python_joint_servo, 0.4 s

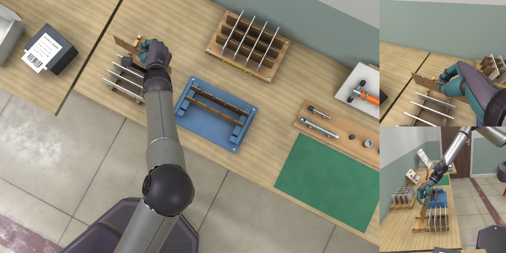R joints -21 59 28 82 -24 -1 40, 526 496 144, -22 52 -82, 92 38 0, 0, tips 15 40 125, 24 56 125, 6 54 126, -10 40 63, -22 39 56. Torso joints 746. Camera 383 78 1389, 8 12 -99, 77 -64 -1
arm.servo_j([-0.365, 1.024, 0.490, 1.427, -0.416, -0.019, 0.699])
arm.gripper.move(0.000)
arm.move_thumb(0.015, 0.040, 0.125)
arm.move_index(0.024, 0.056, 0.125)
arm.move_middle(0.006, 0.054, 0.126)
arm.move_ring(-0.010, 0.040, 0.063)
arm.move_little(-0.022, 0.039, 0.056)
torso.move(0.746)

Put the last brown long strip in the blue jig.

arm.servo_j([0.066, 0.984, 0.743, 1.664, -0.538, -0.021, 0.564])
arm.move_thumb(0.016, 0.044, 0.124)
arm.move_index(0.024, 0.053, 0.124)
arm.move_middle(0.006, 0.052, 0.124)
arm.move_ring(-0.010, 0.040, 0.062)
arm.move_little(-0.021, 0.039, 0.056)
